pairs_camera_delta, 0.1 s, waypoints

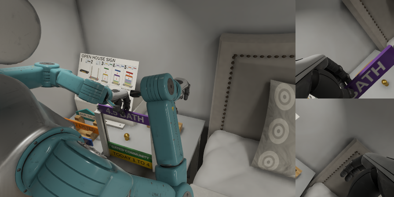R 105 16 745, 22 63 75, 47 -74 48, 49, tips 15 15 124, 24 78 125, 7 78 126. L -97 50 918, 13 71 69, -43 67 -61, 4, tips 15 -37 124, 24 -56 125, 6 -55 125. Base. Camera 1613, -6 -83 -55

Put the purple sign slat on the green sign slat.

R: position x=+0 y=+0 z=+1 grip=+1 thumb thumb_x=+0 thumb_y=-1 thumb_z=+0 index index_x=+0 index_y=+0 index_z=+0 middle middle_x=+0 middle_y=+0 middle_z=+0 | L: position x=+1 y=+8 z=+6 grip=-4 thumb thumb_x=+0 thumb_y=-13 thumb_z=-4 index index_x=-2 index_y=+6 index_z=-3 middle middle_x=+0 middle_y=+4 middle_z=-2 | base forward=+0 left=-1 turn_left=+0.0
